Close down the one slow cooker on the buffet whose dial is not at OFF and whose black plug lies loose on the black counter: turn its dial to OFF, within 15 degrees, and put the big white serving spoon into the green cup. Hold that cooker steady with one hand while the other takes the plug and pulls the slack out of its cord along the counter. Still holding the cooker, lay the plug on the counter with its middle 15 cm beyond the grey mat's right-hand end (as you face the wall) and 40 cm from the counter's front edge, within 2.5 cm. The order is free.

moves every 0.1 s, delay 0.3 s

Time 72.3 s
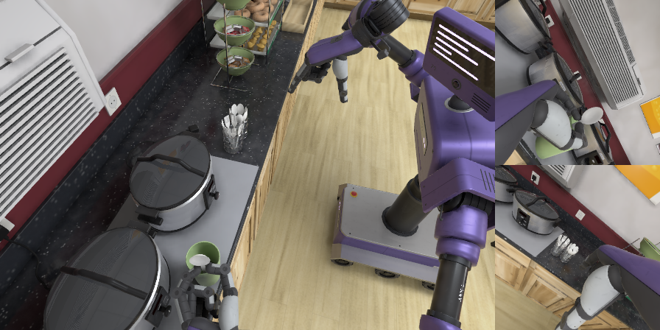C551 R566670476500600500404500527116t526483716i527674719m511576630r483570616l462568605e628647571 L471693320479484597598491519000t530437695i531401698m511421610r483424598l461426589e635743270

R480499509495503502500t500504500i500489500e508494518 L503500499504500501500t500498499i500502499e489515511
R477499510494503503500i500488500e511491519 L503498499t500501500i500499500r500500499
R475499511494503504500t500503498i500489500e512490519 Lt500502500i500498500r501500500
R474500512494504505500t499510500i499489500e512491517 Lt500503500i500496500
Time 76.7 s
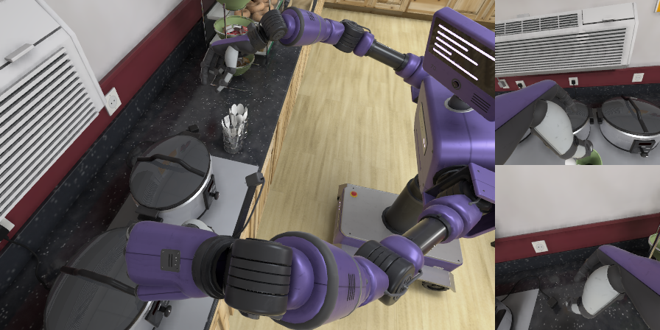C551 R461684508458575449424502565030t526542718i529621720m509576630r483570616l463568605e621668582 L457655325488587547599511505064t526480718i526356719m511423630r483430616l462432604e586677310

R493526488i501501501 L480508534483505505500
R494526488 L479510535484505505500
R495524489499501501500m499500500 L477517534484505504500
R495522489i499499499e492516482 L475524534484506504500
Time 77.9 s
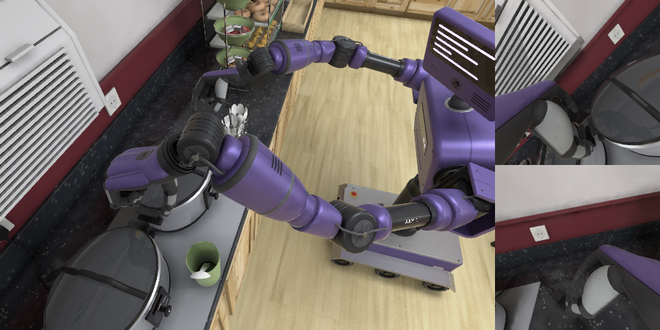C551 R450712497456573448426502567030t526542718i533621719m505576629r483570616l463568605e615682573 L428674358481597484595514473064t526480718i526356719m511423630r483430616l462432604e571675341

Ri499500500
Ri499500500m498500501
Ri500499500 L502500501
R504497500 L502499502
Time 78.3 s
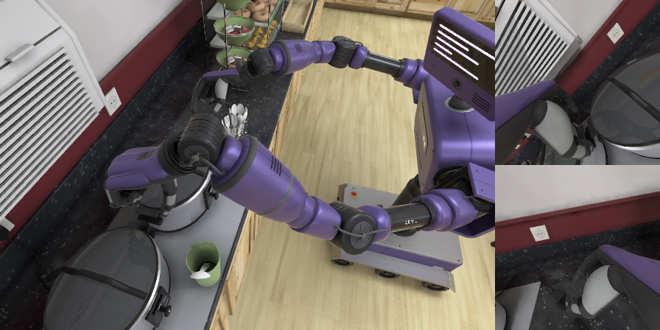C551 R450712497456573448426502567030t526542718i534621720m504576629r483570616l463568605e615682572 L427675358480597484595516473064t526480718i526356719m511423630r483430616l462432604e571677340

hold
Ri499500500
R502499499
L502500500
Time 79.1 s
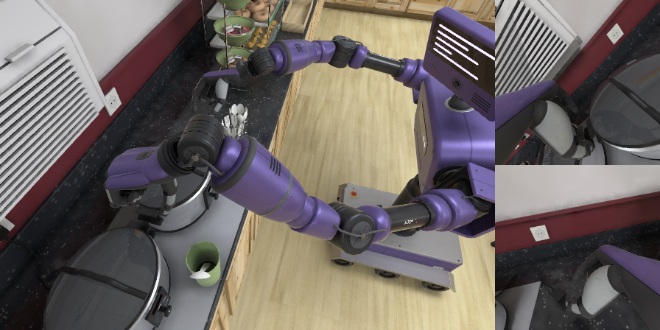C551 R451712497456573448426502567030t526542718i536622720m503575630r483570616l463568605e615682573 L427676359480597484595516473064t526480718i526357719m511423630r483430616l462432604e571677340

R493508483500500500500 L498528501498500497500
R494506484 L500526501499500497500
R495507487500500501500 L502523501
R496509490 L502522500500500499500
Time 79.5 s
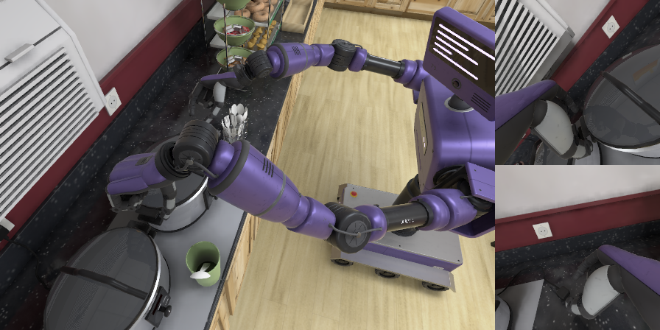C551 R447715491458574447425504565033t526541718i537624720m503575630r482570616l463568605e613684564 L425687360485597481596510472063t526480718i526358719m511423630r483430616l462432604e569681342

R496510491 L501519499500500498500t500495500i500505500
R497510492 L501510500
R498509493 L502500501t500495500i500505500
R499507494 Lt500496500i500505500
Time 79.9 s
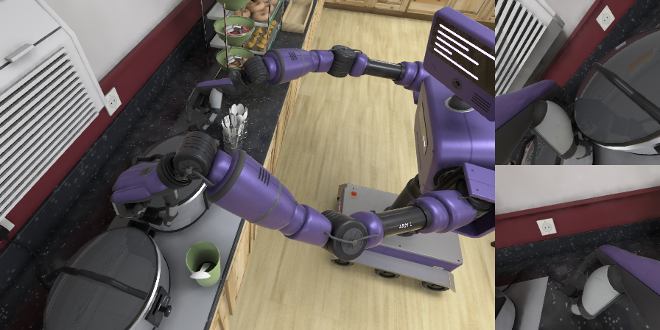C551 R444719486458574447424504565033t526541718i537624720m503575630r482570616l463568605e612686556 L425698359487597480596508473062t526479718i526358719m511423630r483430616l462432604e569688340

R500506495 Lt500496500i500505500
R501504498 Lt500496500i500505500
R502501500 Lt500496500i500505498
R503498500500500500500 Lt500501500i500505496
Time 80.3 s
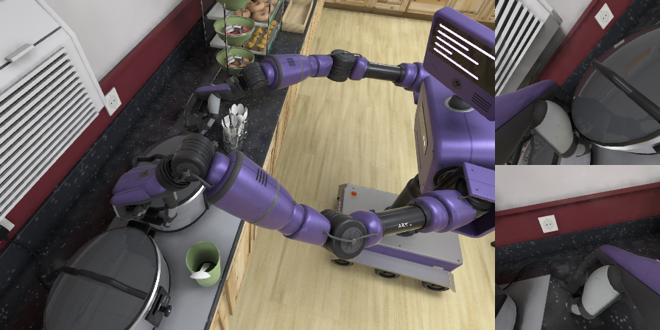C551 R443722483458573447424504565033t526541718i537624720m503575630r482570616l463568605e611688553 L425698360487597480596507472053t526473718i526365719m511423630r483430616l462432604e569687341

Rt500506500i497501500m500501500 Lt500499500i500502500
Lt500490499i501510500m500500497r500500497l501499498
Rt500506500 Lt501481497i502518499m500501494r500500495l501499495
Rt500505500 Lt502476496i503523496r500500495
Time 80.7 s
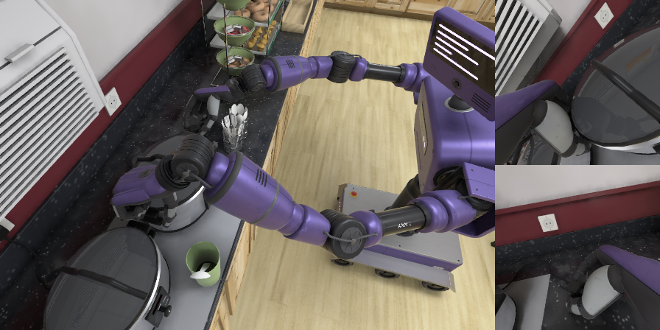C551 R442723483458573447424503565033t526541718i537624720m503575630r482570616l463568605e611689552 L425698360487597480596507472051t526473718i526369717m511423630r483430616l462432604e568688341

Rt500504500 Lm500500494r500500495l501499496
Rt500504500 Lt501476496i503523492m500500494r500500495l501499496
Rt500504500i499504500 Lm500500495r500499495l501499496
Rt500504500 Lm500500495r499499495l501499496
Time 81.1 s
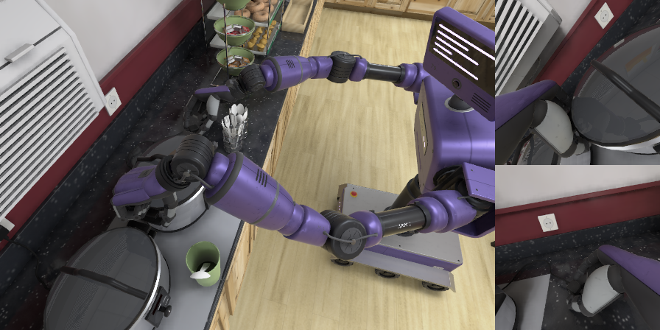C551 R442723483458574447424503565026t526548718i535625720m503576629r482570616l463568605e611689551 L425698360487597480596507472047t527470717i526370718m511424624r483430611l463431600e569688341

Rt500504500i499504500 Lt501477497m500500495r499499495l500499496
Rt500504500i499504499 Lm500500495r499499495l500499496
Rt500504500 Lm500499495r500499496l500499496
Rt499504500i499504500 Lr500498497l500499497
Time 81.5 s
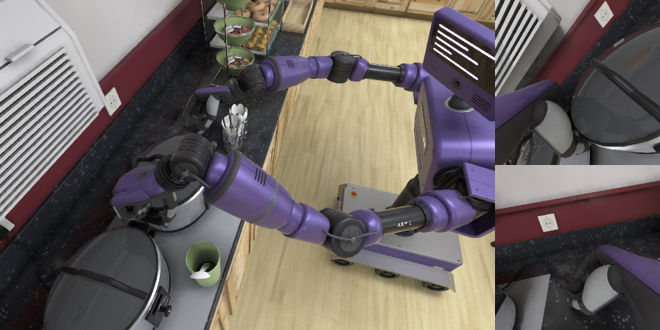C551 R442723483458574447424503565023t527554718i535630720m503576629r482570616l463568605e611689551 L425698360489597480596505473047t526470717i526370716m511424616r483429604l463429594e568686342

Ri499504500 Lm500498497r500498498l500499498
R504498500t500504500i500504500
Ri499503500 Li502523495r499498498
Rt500504500i499503500
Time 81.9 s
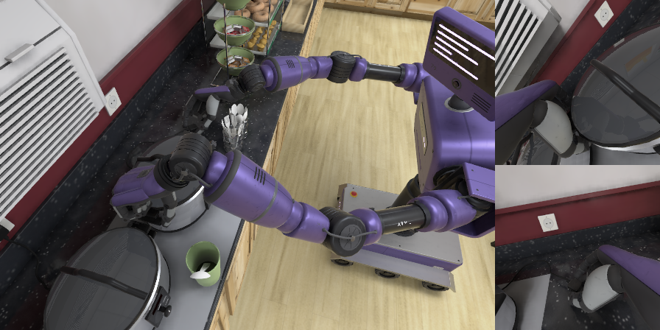C551 R442723483458574447424503565022t526557718i535634720m503576629r482570616l463568605e611689551 L425698360489597480596505473047t526470717i526370716m511423611r483428600l462428590e568686342

Rt500504500i499503500
hold
Rt500504500i499502500
Rt500504500i499502500
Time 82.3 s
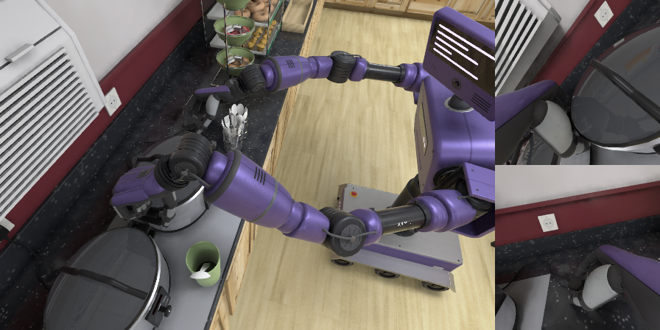C551 R442723483458574447424503565020t526562718i534639720m503576630r482570616l463568605e611689551 L425698360489597480596505473048t526470717i526370716m511422610r482426598l461427589e568686342

hold
Rt500504500i499502500
Ri499501500
Rt500504500
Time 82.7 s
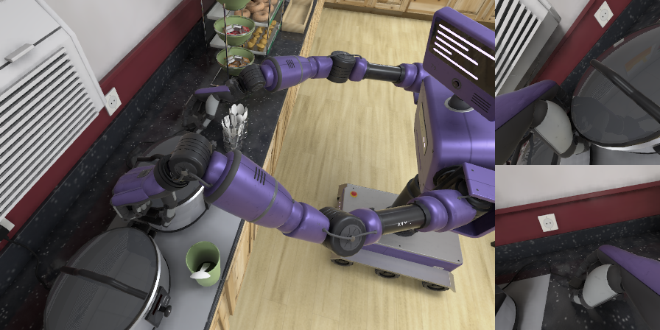C551 R442723483458574447424503565017t527566718i533642719m503576630r482570616l463568605e611689551 L425698360489597480596505473048t526470717i526370716m511422610r482426598l461427589e568686342

Rt500504499i500501500
Rt500501499i500501500
Rt500504498i500494500m500500499r500500498l501500498
Rt501511496i500486499m500500495r500500495l501500495
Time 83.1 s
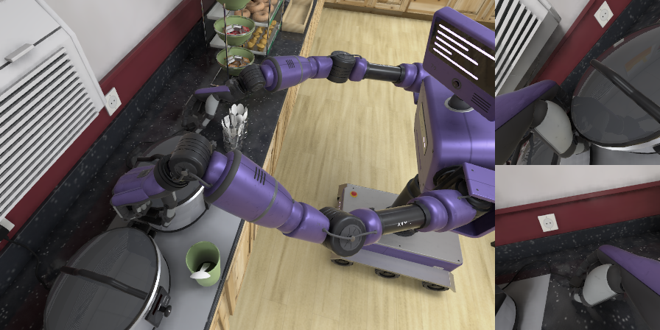C551 R442723483458574447424503565014t527569718i532643719m503576630r482570616l463568605e611689551 L425698360489597480596505473048t526470717i526370716m511422610r482426598l461427589e568686342

Rt502519493i501479498m500499494r500500495l501501495
Rt502517494i501482498m500499494r500500495l502501495
Ri499483498m502499494r500501495l501501496
Ri498483498m503499494r500501495l501501496
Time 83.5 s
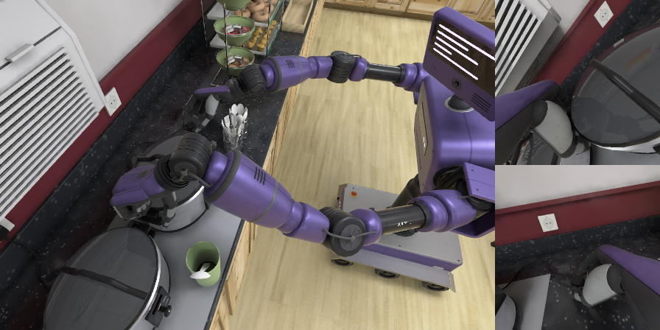C551 R442723483458574447424504565005t527575716i533636719m503576626r482570612l463569601e611689551 L425698360489597480596505473048t526470717i526370716m511422610r482426598l461427589e568686342

Rt503515495i497483498m504500494r500501495l500501496
Rt504516494m503500495r500501495l500501496
Rt504517494i499482497m503500495r500501495l500501496
Ri499482497m502501495r500501495l500501496
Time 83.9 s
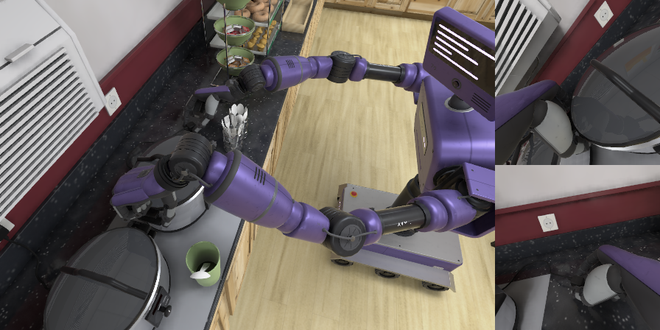C551 R442723483458574447424503565002t525576715i531635719m506575618r482571606l463570595e611689551 L425698360489597480596505473048t526470717i526370716m511422610r482426598l461427589e568686342

Rr500502497l500501497
Rm501502497r499502498l500502498 L502496500
Rm501503498r499503498 L502495500
Ri501482497m500503499
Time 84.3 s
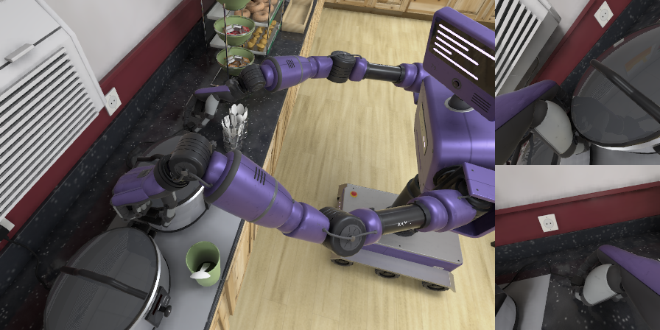C551 R442723483457573447424503565003t525577716i529635719m509576612r483572600l462572590e611689551 L425698360489597480596505473048t526470717i526370716m511422610r482426598l461427589e568686342

Ri500482497m501501499r500502499
hold
hold
R504491503
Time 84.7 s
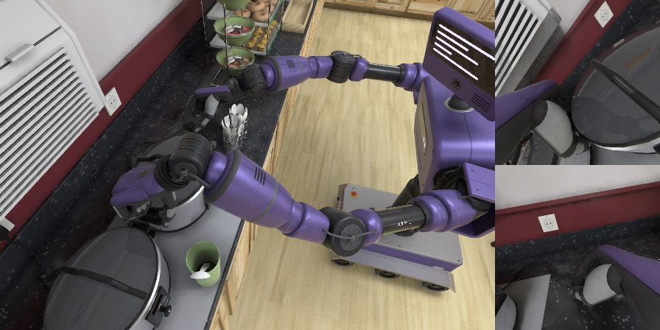C551 R442723483457573447424503565004t525577716i530635719m510579610r482574598l461574589e611689552 L425698360489597480596505473048t526470718i526370716m511422610r482426598l461427589e568686342

R505483507501501500500
R511482517504503501500e501493501 Li503521496r500498499
R518488526507506501500e503492516
R522493535509508502500t503517494m501500500e502494523
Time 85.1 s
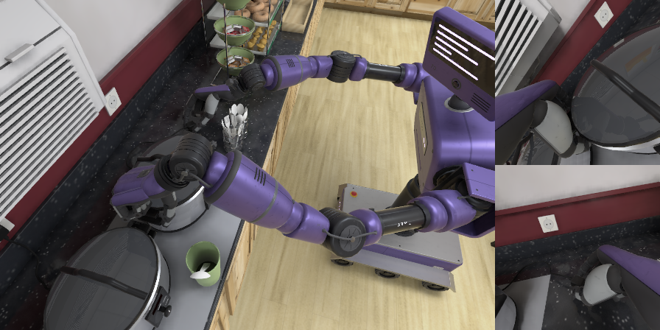C551 R442720484457574448425503566004t525577716i528635719m511579609r482575598l461574589e611687552 L425698360489597480596506473048t527470718i526370716m511422610r482426598l461427589e568686342

R524495538511508501500e503495521 Lt500476496
R525496539511507499500e505496519
R524498540510506498500e503497516
R522500539508505498500e504500518
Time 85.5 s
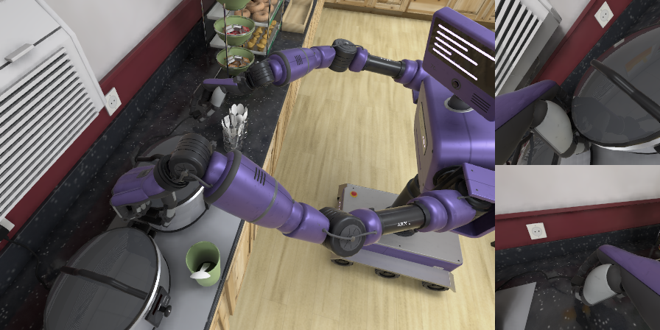C551 R450717499447577464434490575004t524577716i528635719m511579609r482575598l461574589e614680568 L425698360489597480596506473048t527470718i526370716m511422610r483425598l461427589e568686342

R520502535506504497500e504502516
R515501528504503497500e502504510
R511498521503502497500e500503503
R510499517
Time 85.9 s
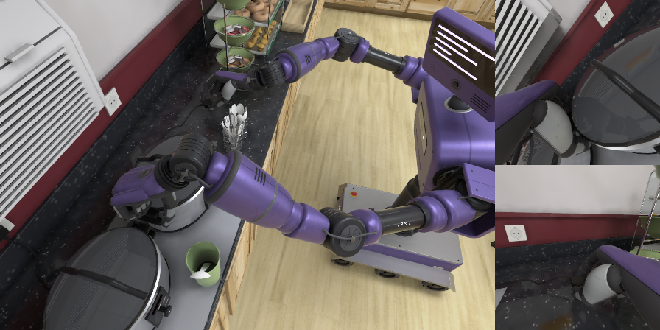C551 R458718515443579477441480578004t524577716i529635719m512579609r482575598l461574589e617677579 L425698360489597480596506473048t527470718i526370716m511422610r483425598l461427589e568687342

R509498515
R509500516
R507500515
R505498510
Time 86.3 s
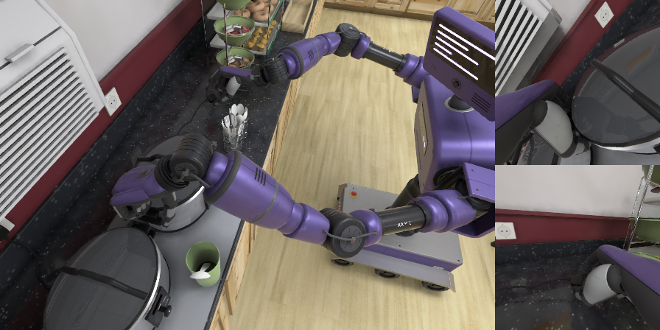C551 R463718524444581481442479579003t524577716i529634719m512579609r482575598l461574589e620675587 L425698359488597480596506473048t527470718i526370716m511422610r483425598l461427589e568687342

Rt502518493i500484498
hold
hold
R495498497498500501500t501514495i499488498
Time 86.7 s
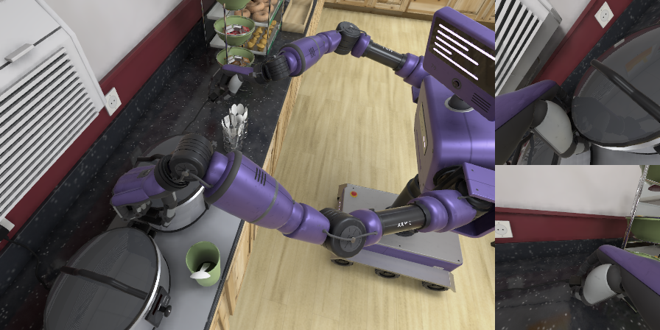C551 R464719527445581480441479578003t525576716i529632719m512579609r482575598l461574589e622675592 L425698360488597480596506473048t527470718i526370716m511422610r483425598l461427589e568687342

R487498488496498501500t501512496i499491499e490514482
R479500478493495500500t501510497i499493499e487518475
R473499470491494501500t502508498i500494500e484522467
R470498466490493503500t502507498i501494500e484523464
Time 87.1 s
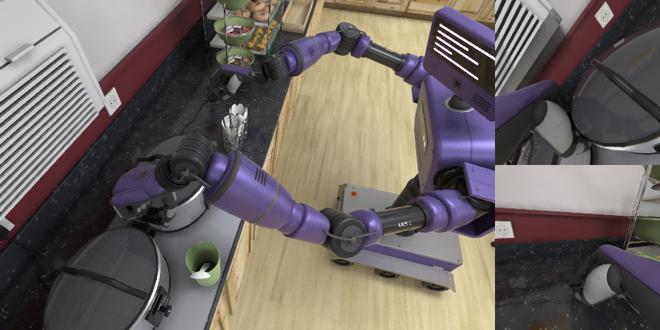C551 R462719525445581478440481578004t524576716i528632719m512579609r482575598l461574589e621676591 L425698360488597480596506473048t527470718i526370716m511422610r483425598l461427589e568687342

R470500465490493504500i501495500e484525460
R471500468491494504500t501507498i501493499
R474500470491495505500
R481501476494497505500t500507498
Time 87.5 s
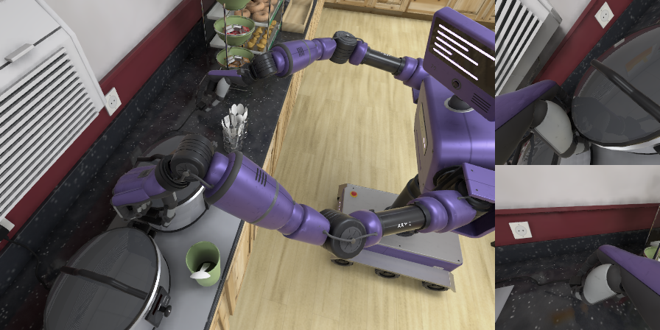C551 R450719511451578461431493572004t524576716i528634720m512579609r482575598l461574589e617680580 L425698360488597480596506473048t527470718i526370716m511422610r483425598l461427589e568687341

R485505483497500505500t500507498i500494499
R488505487
R492505489499502504500
R497503493
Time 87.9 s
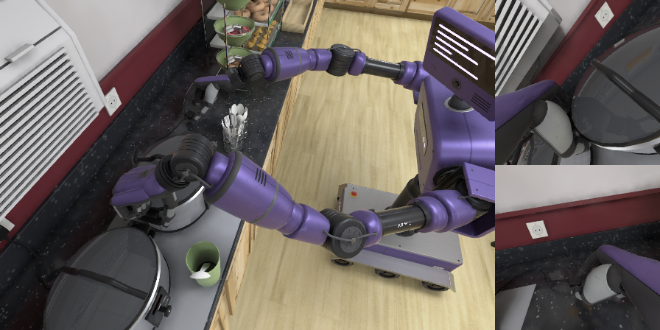C551 R438721498455573448424500565004t524576717i528634719m512579609r482575598l461574589e612688560 L425698360488597480596506473048t527470718i526370716m511422610r483425598l461427589e568687341

hold
hold
hold
hold
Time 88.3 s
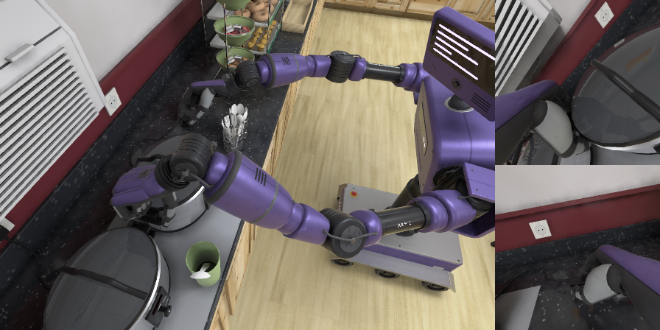C551 R435723494453572448425499566004t524576717i528634719m512579609r482575598l461574589e611689553 L425698360488597480596506473048t527470718i526370716m511422610r483425598l461427589e568687341

hold
R504497499
hold
hold
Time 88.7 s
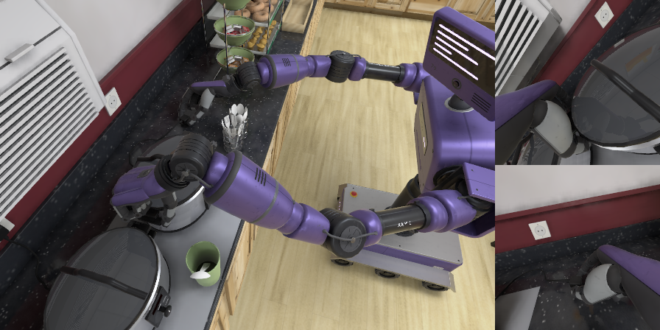C551 R435723495452571449426498567004t524576717i528634719m512579609r482575598l461574589e611690554 L425698360488597480596506473048t527470718i526370716m511422610r483425598l461427589e568687341

hold
hold
hold
R505499499
R504501499
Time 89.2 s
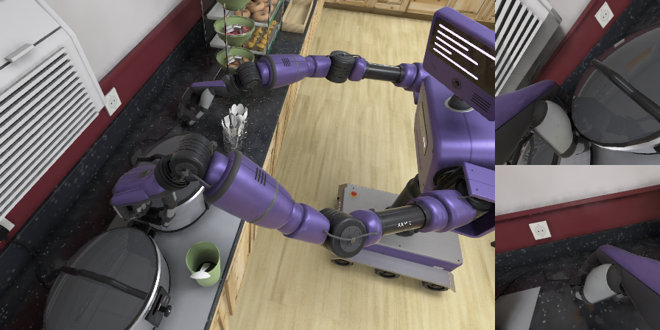C551 R434723494452571449426498567004t524576717i528634719m512579609r482575598l461574589e611690553 L425698360488597480596506473048t527470718i526370716m511422610r483425598l461427589e568687341

R504502498t500506498
R504502498501500501500t500505499i500495500
Rt500501500i500498500
Rt500499500i500501500l500500501
R504501500t500497500i500501500l500500501
